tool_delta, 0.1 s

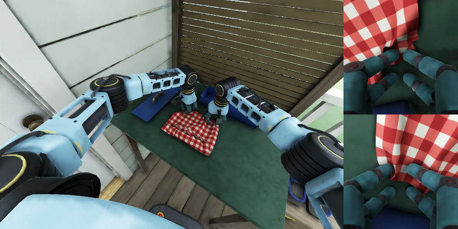R 209 527 416, 2 99 12, -99 0 17, 18, tips 19 -18 132, 19 16 131, -19 16 131, -19 -16 131. L 87 528 484, 10 99 6, -53 0 85, 4, tips 18 11 130, 19 -10 130, -19 -12 130, -19 12 130. Base. Head 23 50. Camera 1365, 0 76 65, 100 0 0

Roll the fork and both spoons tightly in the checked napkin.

R500500501500500500499t500501500i500501500m500500500r500500500 L500500501500500500509t500505502i500495502m500498501r500502501 B500500500 E500500
